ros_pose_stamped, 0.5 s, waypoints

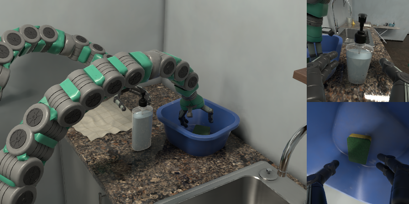R 836 -172 997, 41 3 -91, -64 72 -26, 85, tips 0 -52 145, 12 51 146, -12 50 147. L 619 -45 1085, -3 -95 -31, -100 3 0, 94, tips 0 58 146, 12 -53 147, -12 -53 147. Camera -149 -1174 1817, 53 71 -47, 81 -59 3
right_pose: {position: {x: 0.8365, y: -0.1723, z: 0.9975}, orientation: {x: -0.369, y: 0.906, z: -0.066, w: 0.197}}
right_gripper: {position: 0.0848}
right_thumb: {thumb_x: 0.0000, thumb_y: -0.0517, thumb_z: 0.1454}
right_index: {index_x: 0.0115, index_y: 0.0506, index_z: 0.1465}
right_middle: {middle_x: -0.0115, middle_y: 0.0499, middle_z: 0.1469}
left_pose: {position: {x: 0.6190, y: -0.0451, z: 1.0851}, orientation: {x: 0.565, y: -0.581, z: 0.408, w: 0.420}}
left_gripper: {position: 0.0943}
left_thumb: {thumb_x: 0.0000, thumb_y: 0.0581, thumb_z: 0.1458}
left_index: {index_x: 0.0115, index_y: -0.0531, index_z: 0.1469}
left_middle: {middle_x: -0.0115, middle_y: -0.0534, middle_z: 0.1470}

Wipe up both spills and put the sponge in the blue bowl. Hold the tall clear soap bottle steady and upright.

right_pose: {position: {x: 0.8155, y: -0.1755, z: 1.0975}, orientation: {x: -0.369, y: 0.906, z: -0.065, w: 0.195}}
right_gripper: {position: 0.0831}
right_thumb: {thumb_x: 0.0000, thumb_y: -0.0503, thumb_z: 0.1452}
right_index: {index_x: 0.0115, index_y: 0.0488, index_z: 0.1462}
right_middle: {middle_x: -0.0115, middle_y: 0.0492, middle_z: 0.1471}
left_pose: {position: {x: 0.6205, y: 0.0010, z: 1.1131}, orientation: {x: 0.626, y: -0.647, z: 0.301, w: 0.314}}
left_gripper: {position: 0.1261}
left_thumb: {thumb_x: 0.0000, thumb_y: 0.0760, thumb_z: 0.1460}
left_index: {index_x: 0.0115, index_y: -0.0742, index_z: 0.1470}
left_middle: {middle_x: -0.0115, middle_y: -0.0744, middle_z: 0.1470}
